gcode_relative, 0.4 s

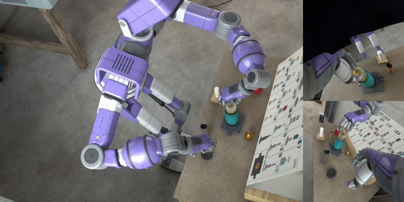R 382 -293 183, 1 0 -100, 71 71 0, 58, tips 15 10 124, 24 84 126, 6 83 125, -10 40 66. L 434 -52 179, -3 0 -100, 97 25 -3, 31, tips 15 -23 124, 24 -70 125, 7 -69 126, -10 -40 65. Base. Camera 709 -817 1527, -38 42 -82, 91 35 -23

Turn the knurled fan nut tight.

T2 G91 G1 X0.0 Y-0.1 Z2.4 A0.0 B0.0 C5.5 S14.2
T2 M100 (thumb) 0.2 -6.8 -1.0
T2 M100 (index) -0.9 5.7 -0.8
T2 M100 (middle) 0.0 5.1 -0.9
T2 M100 (ring) 0.0 0.1 0.9
